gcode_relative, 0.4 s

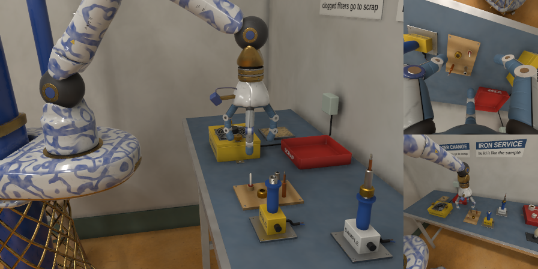R 549 -39 144, -1 0 -100, 0 100 0, 96, tips 0 -56 147, 48 27 147, -48 28 147. Base. Camera 567 -866 474, -15 92 -35, 99 15 -5

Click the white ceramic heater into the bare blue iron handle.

G91 G1 X0.0 Y0.4 Z-2.2 A0.0 B0.0 C0.0 S96.1
